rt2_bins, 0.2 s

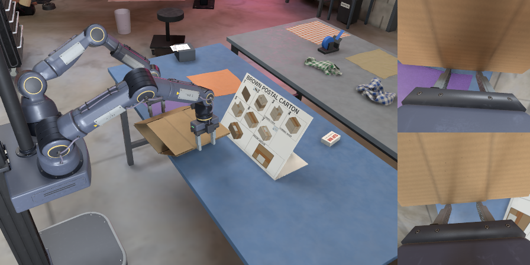R 619 -268 105, 1 -13 -99, 100 6 0, 60. L 595 166 14, 1 -6 -100, -100 -6 0, 60. Base. Camera -21 -1268 1083, 41 68 -61, 86 -51 1

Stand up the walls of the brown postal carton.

0 128 130 131 125 129 130 116 128 129 128 124 129 128 116 128 128 128
